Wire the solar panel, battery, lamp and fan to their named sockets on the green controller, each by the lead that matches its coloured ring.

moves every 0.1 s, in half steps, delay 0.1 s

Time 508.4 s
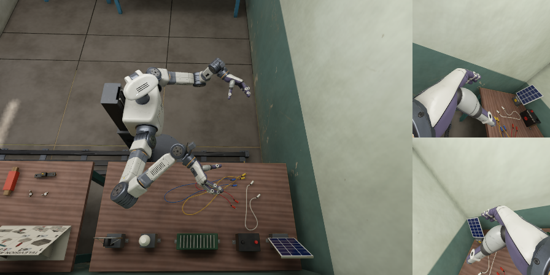C566 R523754315593537496501488401096t515488623i521606624m504606625r487607622l472604602e415770298 L556780443516541410401502483096t515512623i521394624m504394625r487393622l472396602e497834514

hold
R500496500 L500496500
R500484500e500484500 L500484500e500484500
R500468500e500468500 L500468500e500468500
R500450500e498452501 L500452500e502452499
R498446501e497448504 L498446501e504448498
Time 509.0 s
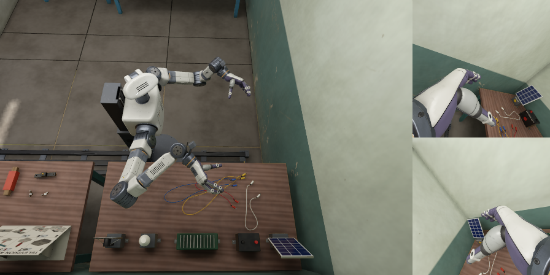C566 R523751315593537496501488401096t515488623i521606624m504606625r487607622l472604602e415767298 L556776443516541410401502483096t515512623i521394624m504394625r487393622l472396602e497831514

R500448500e499450503 L500448500e502450499
R500452500e500454500 L500452500e500452500
R500454500e500454500 L500454500e500454500
R500456500e500456500 L500456500e500456500
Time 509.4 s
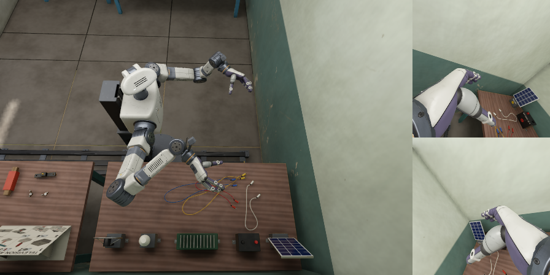C566 R523740315593537496501488401096t515488623i521606624m504606625r487607622l472604602e415757298 L556766443516541410401502483096t515512623i521394624m504394625r487393622l472396602e498821513

R500458500e500458500 L500458500e500458500
R500460500e502460499 L500460500e498460501
R500460500e501458497 L500460500e498458501
R500470500e502466495 L500468500e495466503
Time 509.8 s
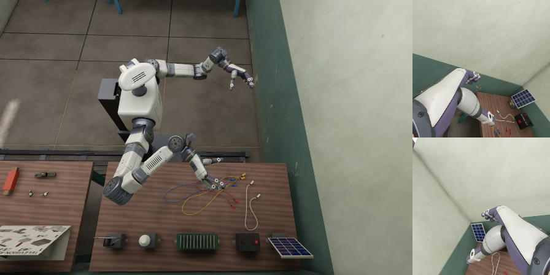C566 R523732315593537496501488401096t515488623i521606624m504606625r487607622l472604602e415748298 L556757443516541410401502483096t515512623i521394624m504394625r487393622l472396602e498812513

R500482500e503480496 L500482500
hold
hold
hold
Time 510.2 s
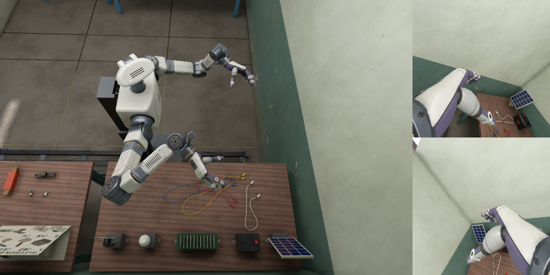C566 R523728315593537496501488401096t515488623i521606624m504606625r487607622l472604602e415743298 L556753443516541410401502483096t515512623i521394624m504394625r487393622l472396602e497808514

hold
hold
hold
Li499500500m500513500r500505501
Li496500500m500539491r500528499l501515506
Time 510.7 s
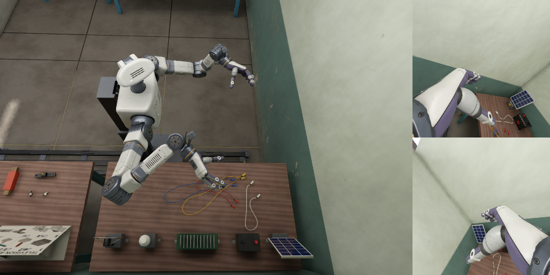C566 R523728315593537496501488401096t515488623i521606624m504606625r487607622l472604602e415743298 L556753443516541410401502483096t515512623i521394624m504394625r487393622l472396602e497808514

Li495500500m501556468r501560478l505546502
Li496500500m502546454r502558452l507563477
Lm502522461r504533448l506546454
Lr502507467l503517460
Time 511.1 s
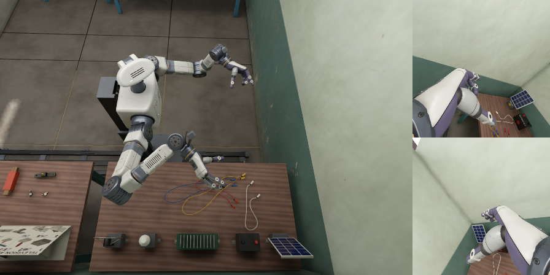C566 R523728315593537496501488401096t515488623i521606624m504606625r487607622l472604602e415743298 L556753443516541410401502483074t515512623i516395624m505451595r488453599l475444603e497808514

Lm500501493l501500478
Lm500500498r500500498
Lr500500499
Ri498500500m500487500r500495501
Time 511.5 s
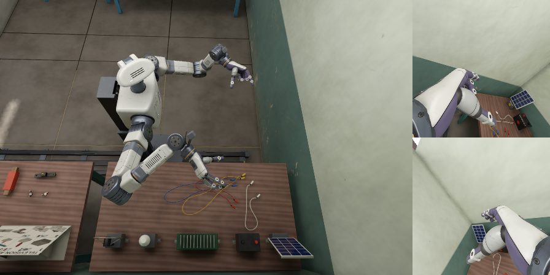C566 R523728315593537496501488401096t515488623i521606624m504606625r487607622l472604602e415743298 L556753443516541410401502483072t515512623i516395624m506457575r490460567l479461561e497808514

Ri496500500m500461491r500472499l501485506
Ri495500500m501444468r501440477l505454502
Rm502454454r502442452l507437477
Ri498500500m502478460r505468448l506454454
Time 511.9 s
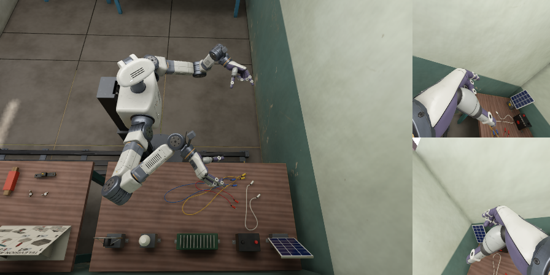C566 R523728315593537496501488401083t515488623i517606624m504566614r485573619l473584609e415743298 L556753443516541410401502483072t515512623i516395624m506456575r490460566l479461560e497808514

Rl504483460
Rr500500489l500499479
Rl501500496
Rr500500499l501500498 L497508504503500501500t500491501i499514501
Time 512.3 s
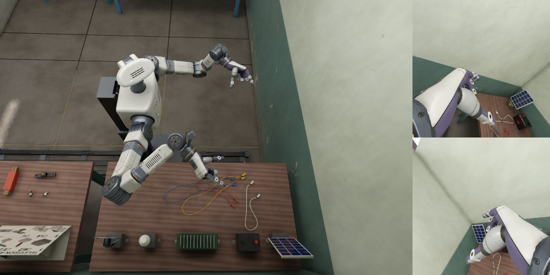C566 R523728315593537496501488401072t515488623i515605624m506544575r490540567l478539563e415743298 L556753443516541410401502483072t515512623i516395624m506456575r490460566l479461560e497808514

Rl501500498 L488524513507502501500t500488501i499517499
Rl500501497 L479546524511504503500t500487501i500515496
Rl500500499 L471564535513504503500t500490497i501514483
Rl500500499 L467576541514504502500t500489490i501511484
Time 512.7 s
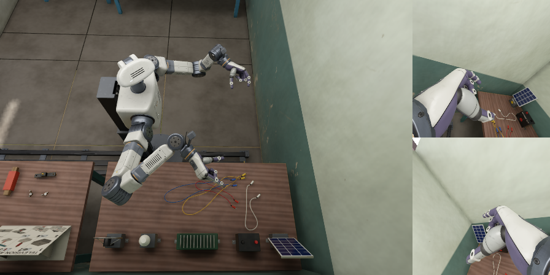C566 R523728315593537496501488401072t515488623i515606624m506544574r490540566l479539560e415743298 L554758445515544412401502484051t515501624i515412623m506456575r490460566l479461560e495810516

L463582541514504502500t501487483i501509489
L461586542515504503500i501509497
L461586542513504504500t500489491i501511500
L461586542515504503500t501489497i501505500
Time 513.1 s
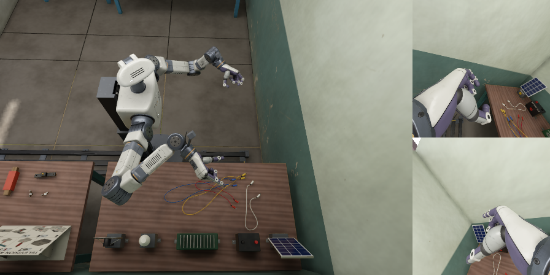C566 R523728315593537496501488401072t515488623i515606624m506544574r490540566l479539560e415743298 L547774454512553416401502487029t517485609i516426608m506456575r490460566l479461560e485819526

L461586542514504502500t501490499i501504500
L461588542514504502500t500498499i501504498m500500499l500500499
L463588541513504503500t499505500i500502500
L463588541515504503500t500499500
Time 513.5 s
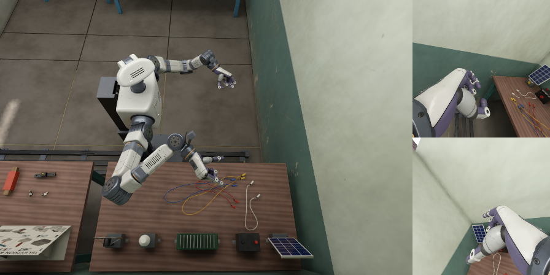C566 R523728315593537496501488401072t515488623i515606624m506544574r490540566l479539560e415743298 L539792462509561421401502489015t517475606i518434607m506456574r490460566l479461560e470827535

L465586541515504503500
L465588541514504502500m500500501
L465588541513504503500t500498499i500502499
L463590541514504502500t501490496i502510495m500500498r500500498l500500498
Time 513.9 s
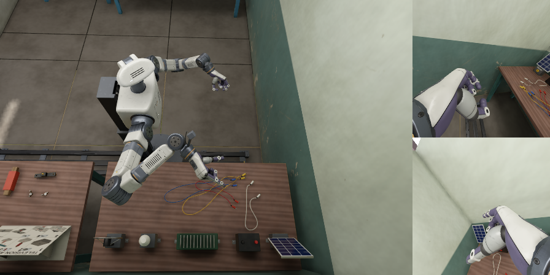C566 R523728315593537496501488401072t515488623i515606624m506544574r490540566l479539560e415743298 L531809471506568427400501492014t517474606i518434608m506456574r490460566l479461559e454832543

L463588541514504502500t500499500i500502500m500500499r499500500l501500500
L466582540514504502500t500500501i499497501m500500501r500500501l500500501
L472570532514504502500i499494503r500500501
L482548523512502501500m500500501e461500507
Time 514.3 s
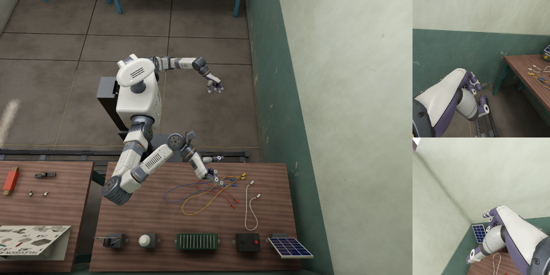C566 R523728315593537496501488401072t515488623i515606624m506544574r490540566l479539560e415743298 L524827479503575434400500495008t517470606i518438607m506457573r490460566l479461559e436833549

L490528512507500501500
L496512505
hold
hold
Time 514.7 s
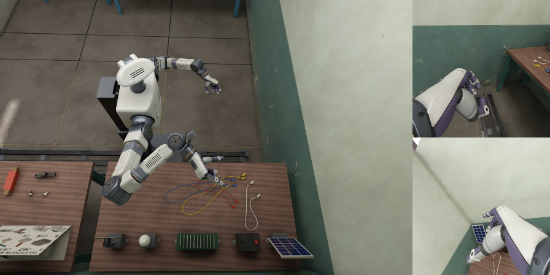C566 R523728315593537496501488401072t515488623i515606624m506544574r490540566l479539560e415743298 L521834483503579438400500496011t517471606i518435608m506456575r490460566l478461560e430833550

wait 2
R504504503503498501500
R507514510507494501500
R514524518514490502500e505508497
R521536528521484503500e507510496
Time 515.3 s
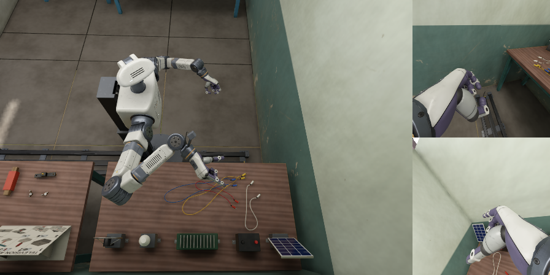C566 R523729316593538498502490401072t515488623i515606624m506544574r490540566l479539560e416744297 L521834483503579438400500496011t517471606i518435608m506456574r490460566l478461560e430833550

R525544536529480503500e508516494
R527554549536476504500e512522492
R526560561546472506500e513526491
R526562572555470506500e517530489
